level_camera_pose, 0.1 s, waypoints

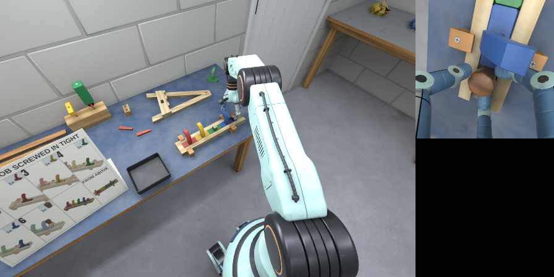R 132 713 646, 9 95 -30, -28 32 91, 35, tips 0 -26 146, 21 10 146, -23 12 146. Base. Camera 760, 0 82 58, 100 0 0
R533678411509595470472532591035t500500500i500500500m500500500 B500500500

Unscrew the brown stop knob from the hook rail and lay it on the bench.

R533677411488593465528537589037t500499500i502501500m500501500 B499500500
